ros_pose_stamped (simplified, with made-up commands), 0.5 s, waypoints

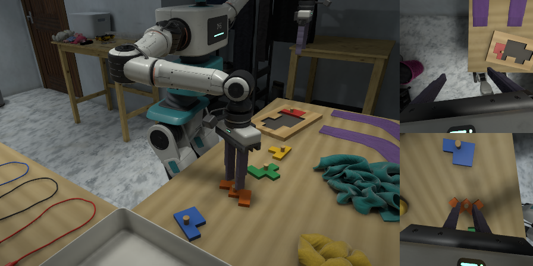R 416 -528 48, 0 0 -100, -80 59 0, 36. L 435 293 248, 0 0 -100, 0 -100 0, 128. Base. Camera 611 -1131 504, -39 80 -45, 90 43 -1
right_pose: {position: {x: 0.4157, y: -0.5281, z: 0.0485}, orientation: {x: -0.450, y: 0.893, z: 0.000, w: 0.001}}
right_gripper: {position: 0.0356}
left_pose: {position: {x: 0.4350, y: 0.2928, z: 0.2478}, orientation: {x: 1.000, y: 0.000, z: 0.001, w: 0.000}}
left_gripper: {position: 0.1280}
base: {forward: 0.0000, left: 0.0000, turn_left: 0.000}

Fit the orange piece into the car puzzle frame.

right_pose: {position: {x: 0.4164, y: -0.5277, z: 0.0328}, orientation: {x: -0.452, y: 0.892, z: -0.001, w: 0.001}}
left_pose: {position: {x: 0.4349, y: 0.2927, z: 0.2478}, orientation: {x: 1.000, y: 0.000, z: 0.000, w: 0.000}}
base: {forward: -0.0002, left: 0.0000, turn_left: 0.000}
